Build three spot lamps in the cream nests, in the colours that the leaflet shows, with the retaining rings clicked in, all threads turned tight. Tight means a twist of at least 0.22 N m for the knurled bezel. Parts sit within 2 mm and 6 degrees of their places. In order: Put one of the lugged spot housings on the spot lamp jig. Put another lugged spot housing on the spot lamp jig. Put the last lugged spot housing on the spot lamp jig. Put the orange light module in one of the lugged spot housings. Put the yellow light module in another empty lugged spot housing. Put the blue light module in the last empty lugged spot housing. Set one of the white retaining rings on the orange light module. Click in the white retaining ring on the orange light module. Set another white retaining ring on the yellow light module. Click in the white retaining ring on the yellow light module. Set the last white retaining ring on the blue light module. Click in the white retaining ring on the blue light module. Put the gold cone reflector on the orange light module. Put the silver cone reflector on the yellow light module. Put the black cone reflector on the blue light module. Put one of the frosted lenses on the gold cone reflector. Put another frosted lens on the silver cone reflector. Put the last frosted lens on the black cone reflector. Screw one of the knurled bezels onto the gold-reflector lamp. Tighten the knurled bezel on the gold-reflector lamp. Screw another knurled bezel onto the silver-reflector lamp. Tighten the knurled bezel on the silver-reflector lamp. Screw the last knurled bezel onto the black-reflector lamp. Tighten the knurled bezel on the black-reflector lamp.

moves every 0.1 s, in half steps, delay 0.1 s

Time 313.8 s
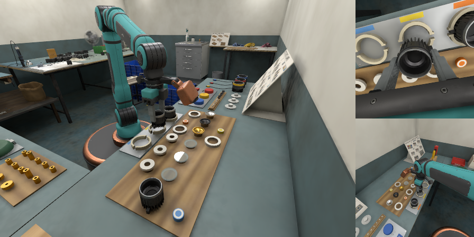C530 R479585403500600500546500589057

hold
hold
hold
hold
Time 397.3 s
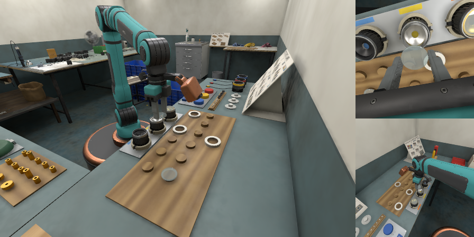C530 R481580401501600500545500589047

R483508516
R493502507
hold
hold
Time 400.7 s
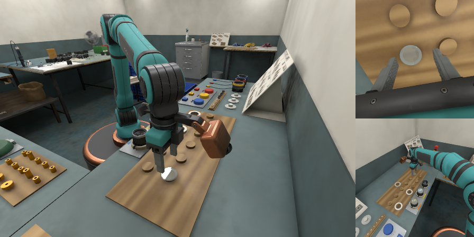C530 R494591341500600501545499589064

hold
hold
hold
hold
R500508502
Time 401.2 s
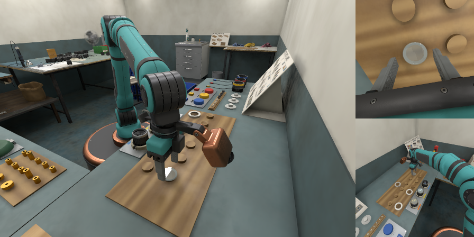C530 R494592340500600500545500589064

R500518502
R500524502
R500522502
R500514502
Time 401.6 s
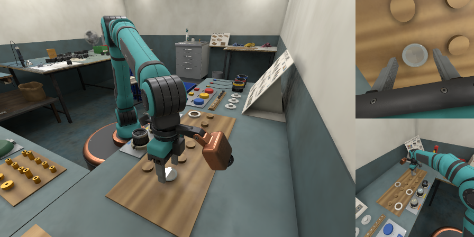C530 R494596340500600500545500589064

hold
hold
R498498502500500500476
R498498502
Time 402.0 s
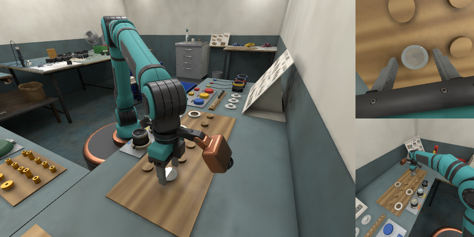C530 R494597340500600500545500589049

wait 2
R498494502
R492476509
R484454522498500500490
R465436551
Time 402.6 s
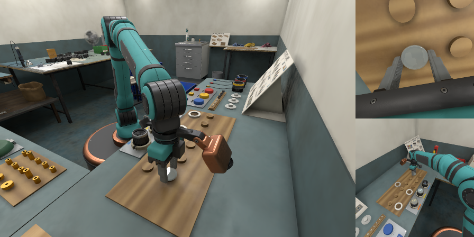C530 R494596340500600500545500589047

R445430578
R429432600
R421440611
R418448617
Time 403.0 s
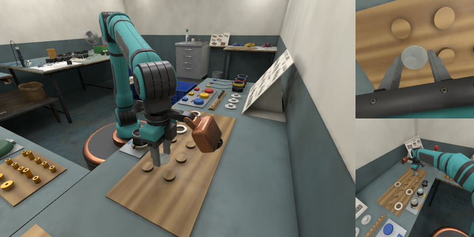C530 R486586351500600499545501589046

R416458620
R414468622
R416480616
R432496596
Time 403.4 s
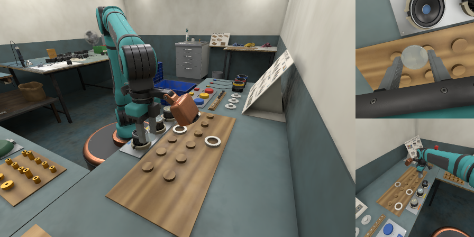C530 R473580368500600499545501589046

R452510571502500500500
R471514542
hold
hold
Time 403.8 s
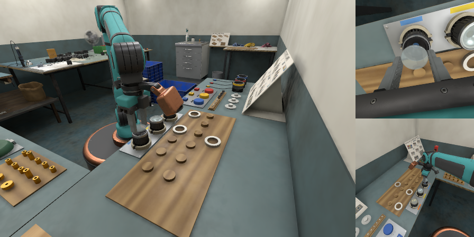C530 R466581379500600500545500589046

hold
hold
hold
R500506502
R501514504
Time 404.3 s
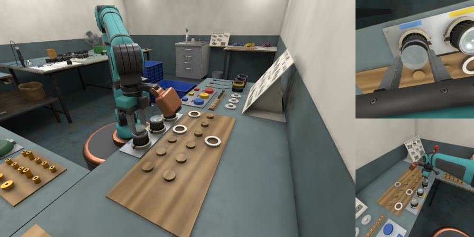C530 R466582380500600500545500589046

R501520504
R500522502
hold
R498508502
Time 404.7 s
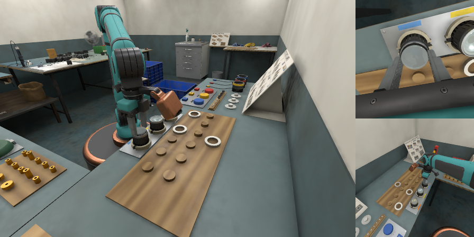C530 R466585380500600500545500589046

hold
hold
hold
R500498502500500500510
R500498502500500500509
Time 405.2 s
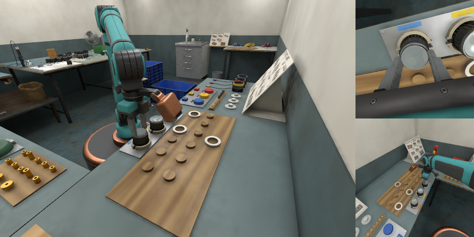C530 R466586380500600500545500589050

hold
R498496502
R501484504500498500500
R507464507500494500500
R529452519500486500500
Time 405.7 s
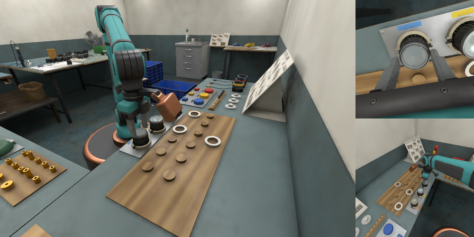C530 R466585380500600500545500589055

R559454538500476500500
R589470553500470500521
R607492564500466500500
R615512567500464498500
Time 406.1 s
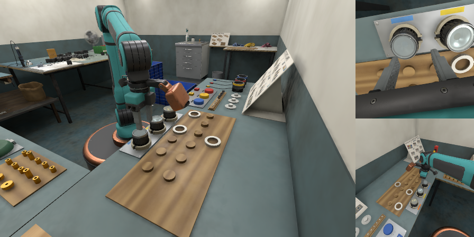C530 R475579385500600500534500594076

R614530569500462498500
R611544566500464498500
R605556564500464498500
R588560555500470498500
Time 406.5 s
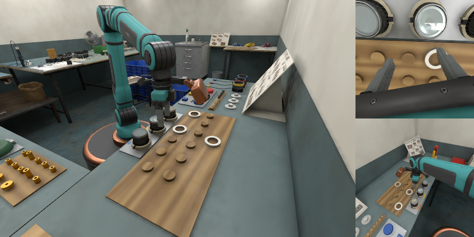C530 R492584395500600500516500599076

R564558541500478498500
R538544526
hold
hold
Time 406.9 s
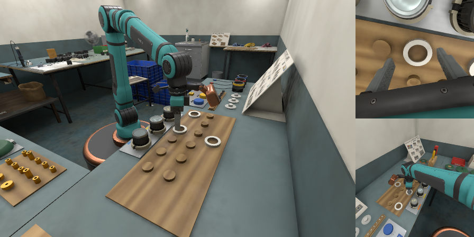C530 R502592401500600500504500600076

R502502502
hold
hold
hold
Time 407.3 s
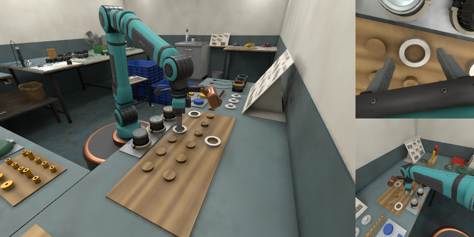C530 R503593401500600500504500600076

R498510502
R498524502
R498532502
R500530502
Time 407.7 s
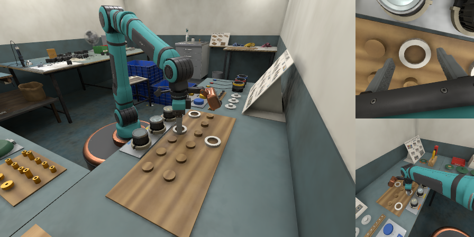C530 R503596401500600500504500600076

R499520504
hold
hold
R498498502500500500475
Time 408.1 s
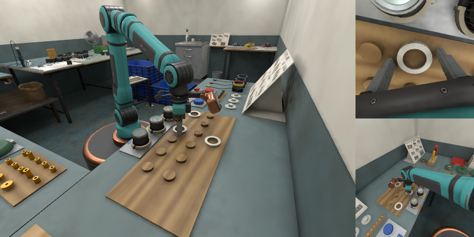C530 R503599401500600500504500600076

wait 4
R500498502500500500492
hold
hold
hold
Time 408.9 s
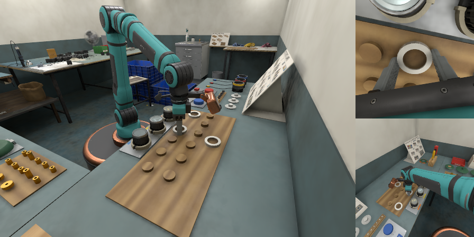C530 R503599401500600500504500600059

R498478502500482500500
R497458504500458500500
R494436511500422500500
R488424522500392500500
R484424536500372500500
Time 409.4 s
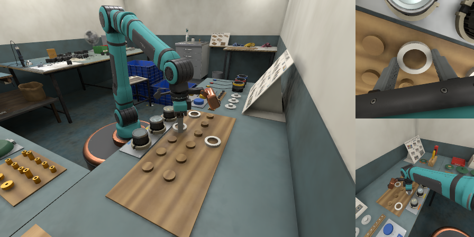C530 R502593402500600500481500598059

R478428549500362500500
R474436561500358500500
R471448568502356500500
R468458576502354500500
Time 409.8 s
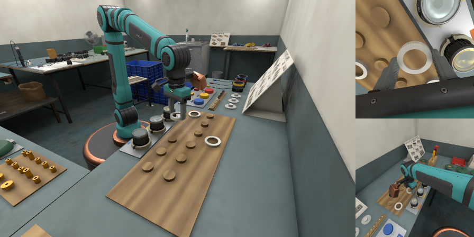C530 R499583408501600500421501561059

R465470579502354502500
R465482581500356502500
R465492579500364502500
R470504570500390500500
